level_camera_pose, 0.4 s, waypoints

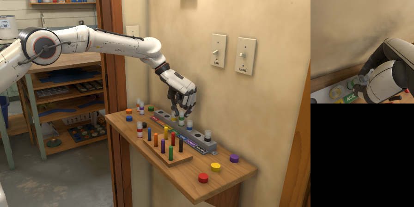R 108 437 992, -1 100 0, 95 0 -31, 8, tips 22 44 176, 22 85 178, 10 64 89, -14 60 80, -31 59 73. Camera 528, 0 37 93, 100 1 0
R527609498499600500595500469008t500500500i500500500m500500500r500500500l500500500

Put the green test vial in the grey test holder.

R527612498500600500595500469000t501510497i502490497l501499500
